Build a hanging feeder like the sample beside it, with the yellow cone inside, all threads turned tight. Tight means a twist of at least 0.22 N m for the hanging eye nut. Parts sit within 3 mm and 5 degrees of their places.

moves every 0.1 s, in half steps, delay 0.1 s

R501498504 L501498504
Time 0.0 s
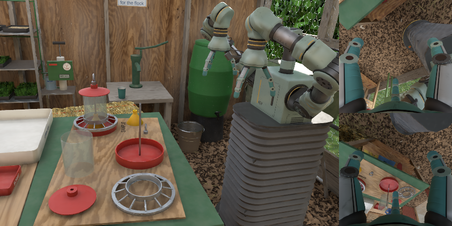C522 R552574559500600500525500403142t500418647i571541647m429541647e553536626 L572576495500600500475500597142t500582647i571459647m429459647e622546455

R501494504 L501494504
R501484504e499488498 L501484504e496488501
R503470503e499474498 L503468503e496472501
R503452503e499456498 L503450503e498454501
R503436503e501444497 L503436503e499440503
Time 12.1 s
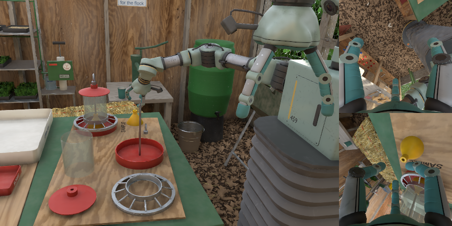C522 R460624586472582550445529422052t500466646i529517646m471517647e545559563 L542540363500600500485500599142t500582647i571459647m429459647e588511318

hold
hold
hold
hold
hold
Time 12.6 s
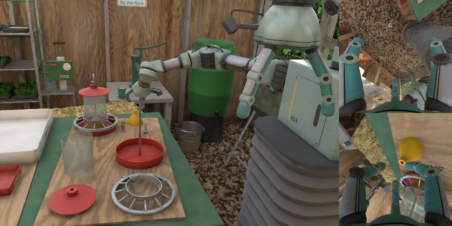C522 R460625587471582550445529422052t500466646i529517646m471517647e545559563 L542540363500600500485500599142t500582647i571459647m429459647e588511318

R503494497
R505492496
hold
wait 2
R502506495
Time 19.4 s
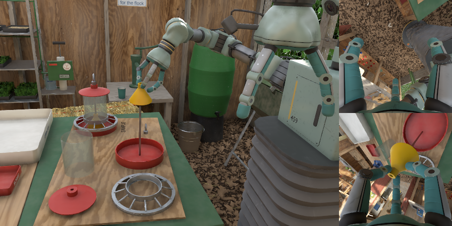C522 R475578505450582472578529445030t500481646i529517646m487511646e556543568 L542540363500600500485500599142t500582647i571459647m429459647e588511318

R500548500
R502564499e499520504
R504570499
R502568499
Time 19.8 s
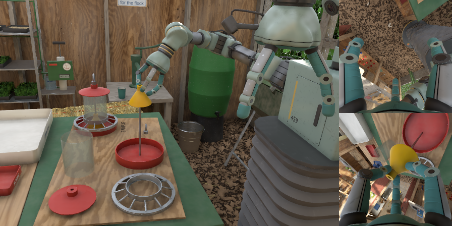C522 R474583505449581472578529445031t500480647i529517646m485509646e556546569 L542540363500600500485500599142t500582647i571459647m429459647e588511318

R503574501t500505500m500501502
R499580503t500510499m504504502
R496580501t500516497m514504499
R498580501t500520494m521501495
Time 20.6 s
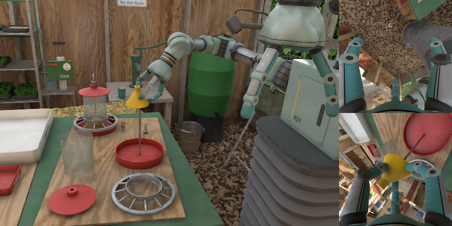C522 R475589506444578471576534444051t500473649i528519645m466520651e557550571 L544540363500600500485500599142t500582647i571459647m429459647e587511318

Rt500511497
Rt500510497i497498500m527486495
Rt500495503i497498499m509497497
Rt500495503i499499500
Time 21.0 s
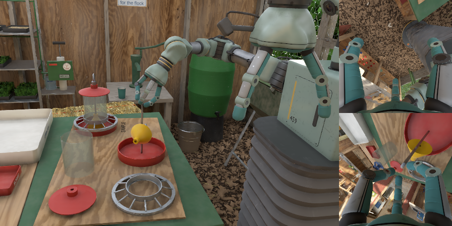C522 R472591506445578471576533444026t500490644i530518647m490516647e558550571 L540541363501600500485500599142t500582647i571459647m429459647e587511318

R509490497t500494502m501501500
hold
hold
Rt500499500
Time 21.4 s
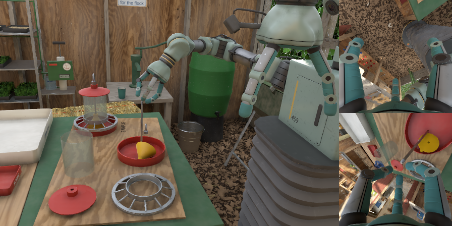C522 R473589506444578471576534444030t500484646i529517647m491517647e558550571 L543540363500600500485500599142t500582647i571459647m429459647e588511318

hold
Rt500488500i495497500m484498500
R506494500t500484500i499499500m480500500
R506486498
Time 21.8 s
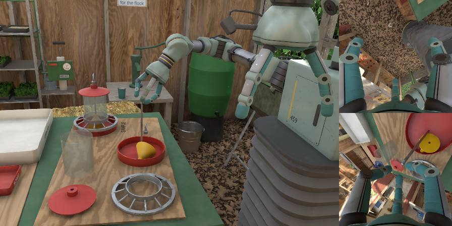C522 R473590506444578471576533444035t500477646i527516647m484515647e558550571 L542540363500600500485500599142t500582647i571459647m429459647e588511318

R504472499
R502454482508490499500
R503434448528468495500e452436453
R505434416546444493500
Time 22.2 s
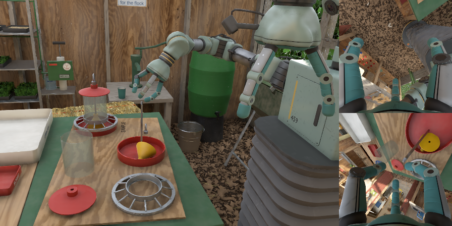C522 R473586505445578471577534446049t500467646i528516647m472517647e556547569 L542540363500600500485500599142t500582647i571459647m429459647e588511318

R505452399560422490500
R507490404565410486500
R506536424564402484500
R504578450559396482500
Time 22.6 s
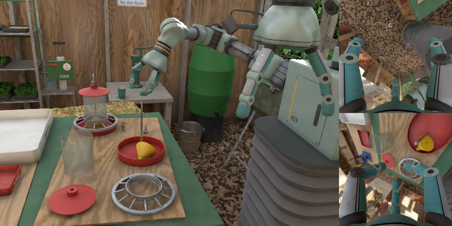C522 R474580492460589477592539490050t500467646i528516647m472517647e543534555 L542540363500600500485500599142t500582647i571459647m429459647e588511318

R501612472554392477500
R500636487547390475500 L503498503
R500648494541388471500
R499658498534390471500
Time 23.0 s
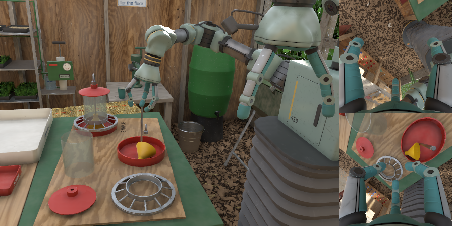C522 R474597487482598488584522549050t500467646i528516647m472517647e533536544 L542540363500600500485500599142t500582647i571459647m429459647e588511318

R499664498526396470500
R499664498518412473500
R502656499512438479500
R503632501507464489500
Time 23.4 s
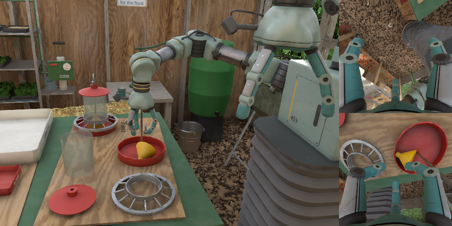C522 R474622487502600497549501587050t500467646i528516647m472517647e524547533 L542540363500600500485500599142t500582647i571459647m429459647e588511318

R504600501
R504564501500494500500
R503534501
R503514501
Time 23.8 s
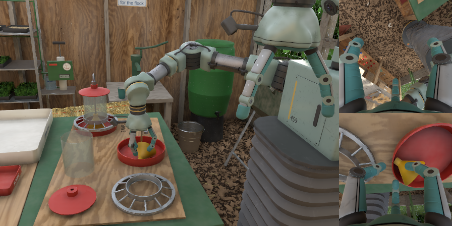C522 R474638487506600500539498592050t500467646i528516647m472517647e522554530 L542540363500600500485500599142t500582647i571459647m429459647e588511318

hold
hold
hold
hold
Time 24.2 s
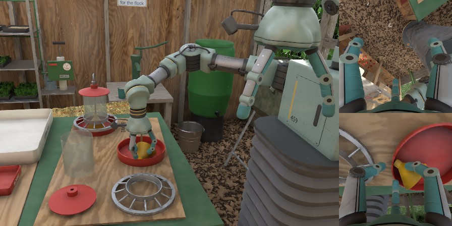C522 R474639487505600499539498592050t500467646i528516647m472517647e522555530 L542540363500600500485500599142t500582647i571459647m429459647e588511318

hold
hold
hold
R503498503
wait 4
Rt500479500m509494500
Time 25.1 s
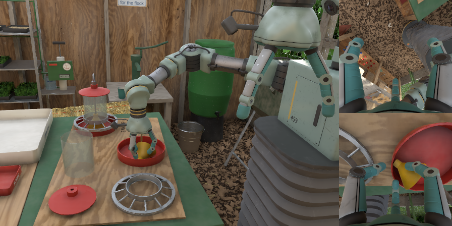C522 R474639487505600499539498592050t500467646i528516647m472517647e522555531 L542540363500600500485500599142t500582647i571459647m429459647e588511318

Rt500475501
Rt500475500
Rt500475497
Rt500475495
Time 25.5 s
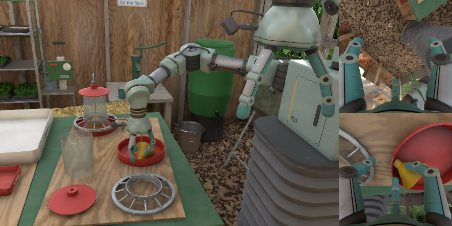C522 R474639487505600499539498592063t500437647i528516647m480511647e522555531 L542540363500600500485500599142t500582647i571459647m429459647e588511318

Rt500476493
Rt500482494
R504496499t500487495
Rt500490497
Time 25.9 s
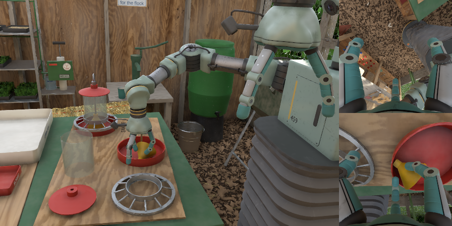C522 R474639487505600499539498592080t500411639i528516647m481511647e522555531 L542540363500600500485500599142t500582647i571459647m429459647e588511318

Rt500492497
Rt500493497
Rt500492496
Rt500493497
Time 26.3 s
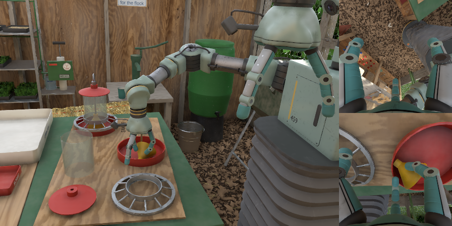C522 R474639487505600499539498592087t500400635i528516647m481511647e522555531 L542540363500600500485500599142t500582647i571459647m429459647e588511318

Rt500493496
R501498502t500493496
R499502503t500493495
R497506503t500493494
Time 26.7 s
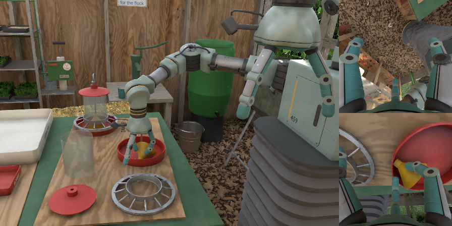C522 R474639487505600499539498592094t500391630i528516647m481511647e522555531 L542540363500600500485500599142t500582647i571459647m429459647e588511318

R496508501t500492493
R494510502t500493494
R496510501501498502500
R499512503t500500499
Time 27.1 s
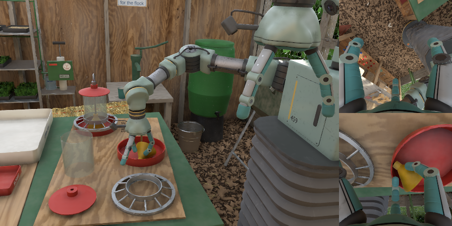C522 R473641487505600500539498592099t500383622i528516647m481511647e521556530 L542540363500600500485500599142t500582647i571459647m429459647e588511318

R503512501t500501501
R503512501500500500500t500499499
R502512499
R502512499
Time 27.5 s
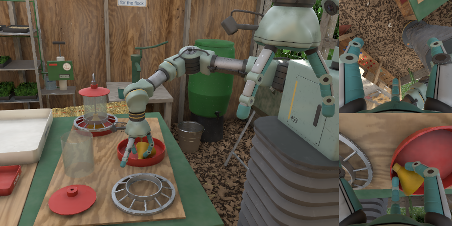C522 R473643488505600500539498592099t500382622i528516647m481511647e521557529 L542540363500600500485500599142t500582647i571459647m429459647e588511318

R502514499
R503514501t500501501
R503512501
R503512501
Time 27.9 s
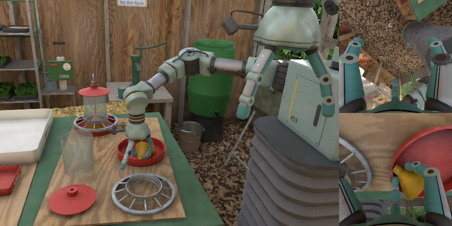C522 R473646487505600500539498592099t500383622i528516647m481511647e521559529 L542540363500600500485500599142t500582647i571459647m429459647e588511318

R503512501t500499499
R503512501
hold
R504504499t500501501
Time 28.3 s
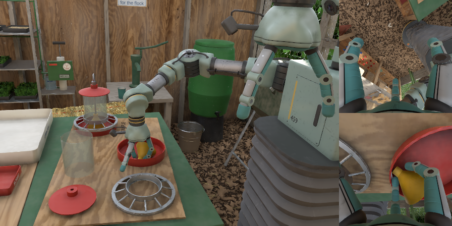C522 R473648488505600500539498592099t500382621i528516647m480511647e521560529 L542540363500600500485500599142t500582647i571459647m429459647e588511318

Rt500501501
hold
R503498501t500499500m499501500
R503498501t500499499
Rt500499499
Rt500500499
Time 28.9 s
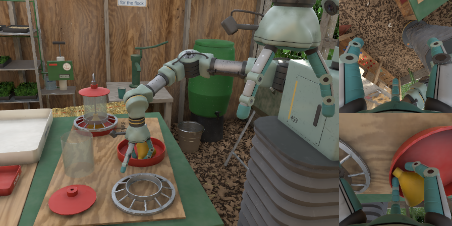C522 R473648487505600500539498592099t500383622i528516647m480512647e521561529 L542540363500600500485500599142t500582647i571459647m429459647e588511318

Ri492495500m505497500
Rt500499499i492495501
Rt500495496i491495501
Rt500495496i492495500
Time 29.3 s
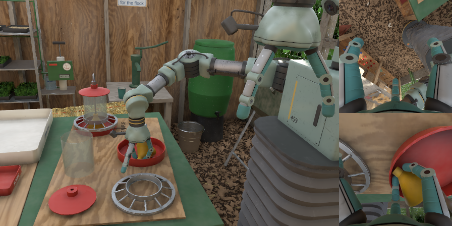C522 R473648487505600500539498592090t500384623i521512648m484510647e521561529 L542540363500600500485500599142t500582647i571459647m429459647e588511318

Ri494497499
Rt500501501i494497499
Ri492497497m502499499
Rt500499499i490496496m503499498
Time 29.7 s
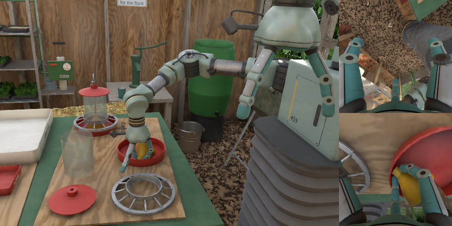C522 R473648487505600500539498592087t500384623i517509647m483509647e521561529 L542540363500600500485500599142t500582647i571459647m429459647e588511318

Ri489496495m505499498
Rt500499499m508499497
Rt500501500i490498495m510499497
hold
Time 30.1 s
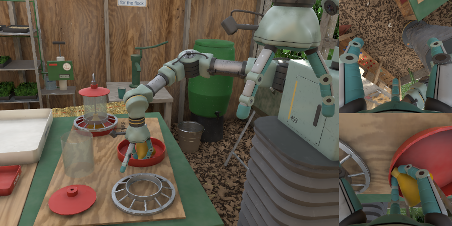C522 R473648487505600500539498592086t500383622i514507646m482508647e521561529 L542540363500600500485500599142t500582647i571459647m429459647e588511318

hold
R503492501
R503486501
R503472501
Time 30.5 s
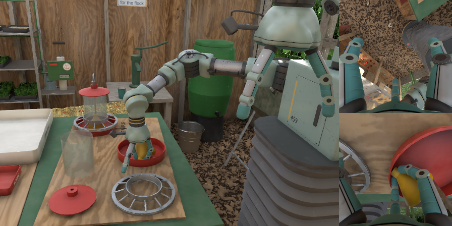C522 R473648487505600500539498592082t500389628i514507646m482509647e521560529 L542540363500600500485500599142t500582647i571459647m429459647e588511318

R503460501
R503448501
R502438499
R501432496
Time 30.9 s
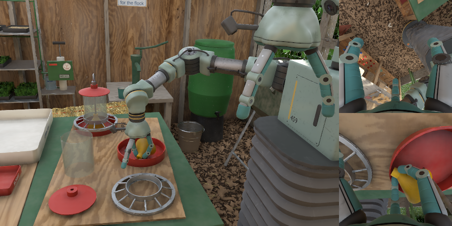C522 R473641488505600500539498592082t500389628i514507646m482509647e521556530 L542540363500600500485500599142t500582647i571459647m429459647e588511318

R501432491
R500436487
R497444484
R497456486
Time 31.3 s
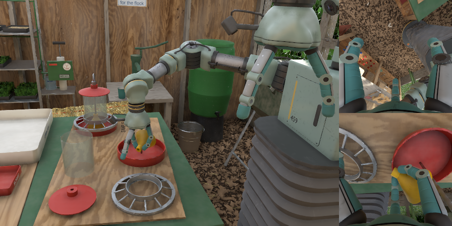C522 R473632486505600500539498592082t500389628i514507646m482509647e522551530 L542540363500600500485500599142t500582647i571459647m429459647e588511318

R499468490
R500480494
hold
hold
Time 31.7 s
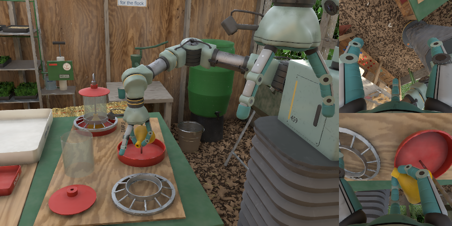C522 R472628484505600500539498592082t500389628i514507646m482509647e522549528 L542540363500600500485500599142t500582647i571459647m429459647e588511318

R503496501
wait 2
R501484497
R495468493501500502500
R476448498499506509500
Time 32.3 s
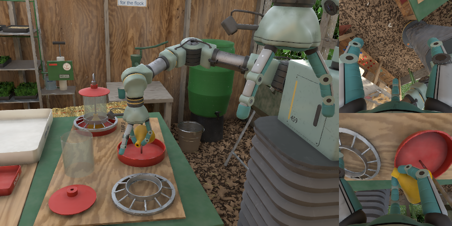C522 R472627484505600500539498592082t500389628i514507646m482509647e522548528 L542540363500600500485500599142t500582647i571459647m429459647e588511318

R450438509498512518500
R423446533493522530500e505484507
R403460555492528537500e508498518
R396478580487532543500e513514538
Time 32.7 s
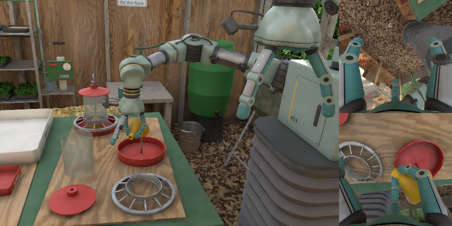C522 R462619487493600498547505588082t500389628i514507646m482509647e523545529 L542540363500600500485500599142t500582647i571459647m429459647e588511318

R399490598484534546500
R408496614482534546500
R423496626480534547500
R439496635478534548500
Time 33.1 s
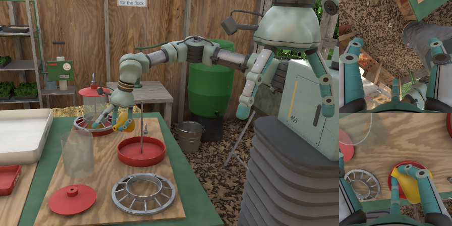C522 R446618503469595493558525578082t500389628i514507646m482509647e527549539 L542540363500600500485500599142t500582647i571459647m429459647e588511318

R456496642476532546500
R472496645474532547500
R484496649473530545500
R495496650471528544500
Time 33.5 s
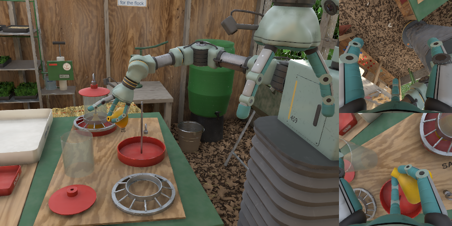C522 R439618524446583488561548563082t500389628i514507646m482509647e537556555 L542540363500600500485500599142t500582647i571459647m429459647e588511318

R501496650471526544500
R511498649466526543500
R521498647466524543500
R529498638466522541500
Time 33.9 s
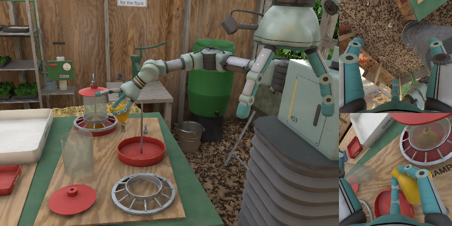C522 R440618546427567484555570545082t500389628i514507646m482509647e551564567 L542540363500600500485500599142t500582647i571459647m429459647e588511318

R535496625467520539500
R538496610470516536500
R538496593473514533500
R539498582476512527500
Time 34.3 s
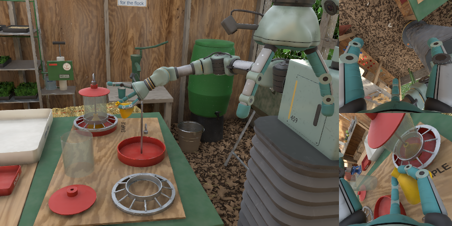C522 R444617564415549482543586527082t500389628i514507646m482509647e563570574 L542540363500600500485500599142t500582647i571459647m429459647e588511318

R537498572477510525500
R537506565478508522500e546548512
R537512563478508522500e536554507
R538518561480508522500e533554503
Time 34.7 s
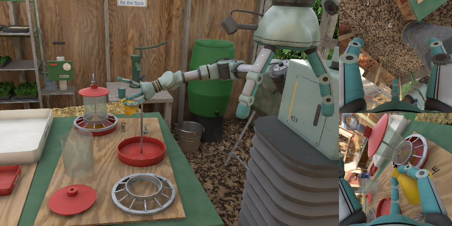C522 R450618575409536481534593515082t500389628i514507646m482509647e571577577 L542540363500600500485500599142t500582647i571459647m429459647e588511318

R533530554482506521500e526564495
R527552541487504517500e512574485
R517568526491502511500e498580475
R509566514e488570472
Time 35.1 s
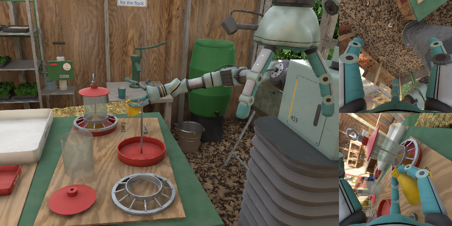C522 R454625582405526481525597506082t500389628i514507646m482509647e574587576 L542540363500600500485500599142t500582647i571459647m429459647e588511318

R504550505e488548477
R504528499
R503512497500502500500
hold
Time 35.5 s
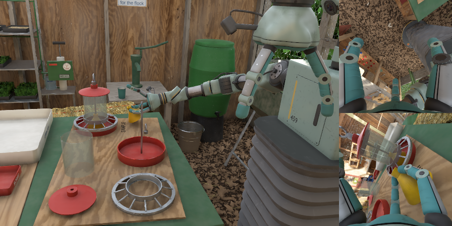C522 R454632583405525481524597505082t500389628i514507646m482509647e573593573 L542540363500600500485500599142t500582647i571459647m429459647e588511318

hold
hold
hold
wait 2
R503494497
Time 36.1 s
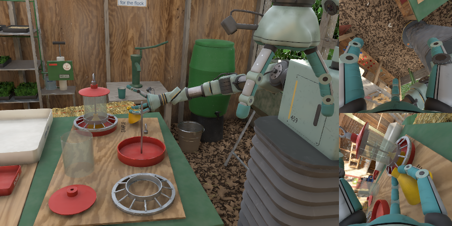C522 R454632583405525481524597505082t500389628i514507646m482509647e573593573 L542540363500600500485500599142t500582647i571459647m429459647e588511318

R503492497
hold
R503494497
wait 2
R503498497
R503502497
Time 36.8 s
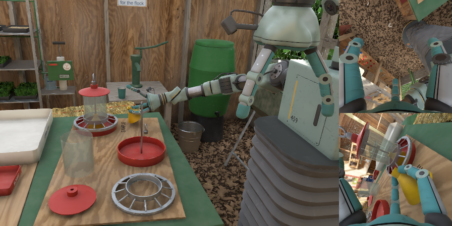C522 R454632583405525481524597505082t500389628i514507646m482509647e573593573 L542540363500600500485500599142t500582647i571459647m429459647e588511318

R503506497
R504510499
R504512499
R504512499
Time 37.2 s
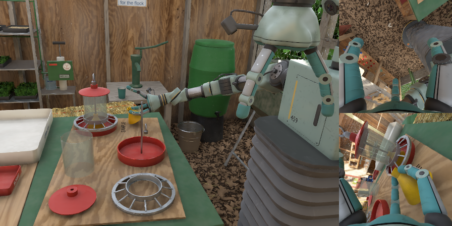C522 R454633582405525481524597505082t500389628i514507646m482509647e573594573 L542540363500600500485500599142t500582647i571459647m429459647e588511318

R506512498
R508508499
R511504501
R515502501
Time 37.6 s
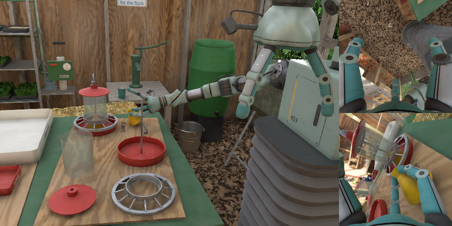C522 R454635583405525481524597505082t500389628i514506645m482508647e573595572 L542540363500600500485500599142t500582647i571459647m429459647e588511318

R518502502
R518502502
R518502502
R518502502
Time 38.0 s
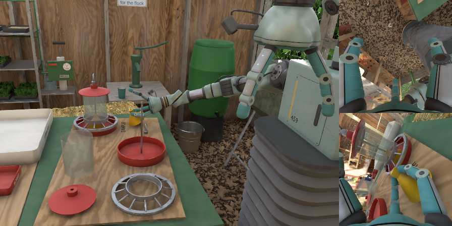C522 R456636583405525481524597505081t500389628i514506645m482508647e575595573 L542540363500600500485500599142t500582647i571459647m429459647e587511318

R518502502
R516502503
R516502503
R516504503
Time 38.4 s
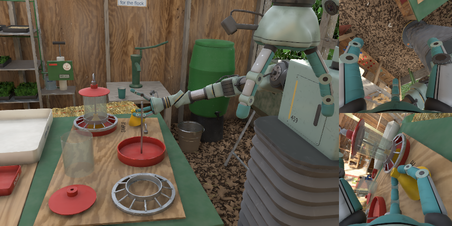C522 R458637584405525481524597505081t500389628i514506645m482508647e577596574 L542540363500600500485500599142t500582647i571459647m429459647e587511318

R516504503
R516506503
R515506501
R515506501
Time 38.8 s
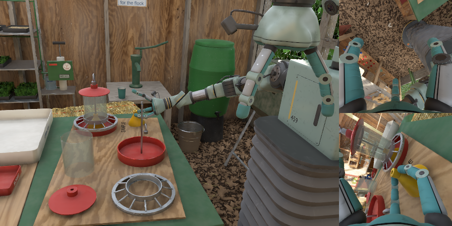C522 R460638585405525481524597505081t500389628i514506645m482508647e578596574 L542540363500600500485500599142t500582647i571459647m429459647e587511318

R515504501
hold
hold
hold
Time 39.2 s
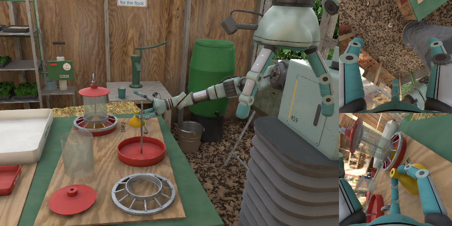C522 R462639585405525481524597505081t500389628i514506645m482508647e579597574 L542540363500600500485500599142t500582647i571459647m429459647e587511318

hold
Rt500506505i505503500m495503500
Rt500526517i507504499m492505499
Rt500527517i507504499
Rt500527513i507504498m492505499
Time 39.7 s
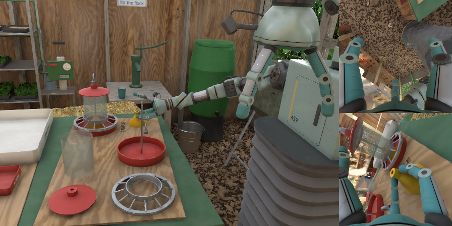C522 R462639585405525481524597505076t500409642i519509644m476511646e579597574 L542540363500600500485500599142t500582647i571459647m429459647e587511318

Rt500519506i511507501m493505500
Rt500515503i509506502m496504500
Rt500513501
Rt500512500
